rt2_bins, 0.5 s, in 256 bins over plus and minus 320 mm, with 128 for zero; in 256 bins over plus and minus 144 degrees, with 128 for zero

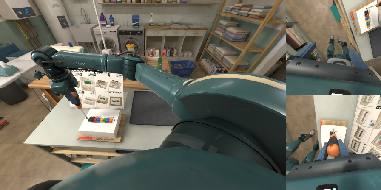R 564 -64 267, 0 1 -100, 84 -54 0, 32. L 341 161 462, 0 1 -100, 0 -100 -1, 109. Base. Head -45 44. Camera 87 -58 626, 51 -51 -70, -71 -71 0

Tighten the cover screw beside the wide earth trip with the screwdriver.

0 130 128 128 128 127 183 255 128 128 128 128 128 128 1 128 128 128 128 128
